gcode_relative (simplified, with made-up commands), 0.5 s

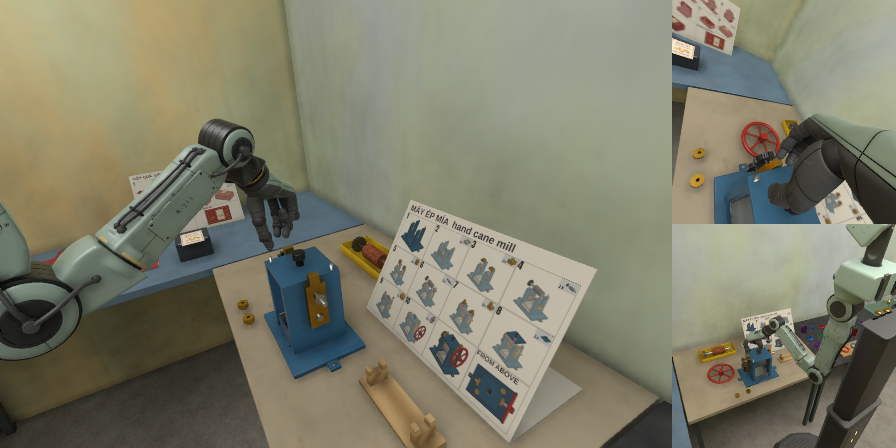R 500 166 248, 1 0 -100, 78 63 1, 39, tips 19 27 149, 31 85 150, 8 85 150, -13 48 80. Base. Camera 261 -510 553, 47 79 -38, 83 -54 -10

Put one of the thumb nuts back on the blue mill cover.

G91 G1 X-43.8 Y89.2 Z-48.3 A0.0 B0.0 C0.0 S38.9
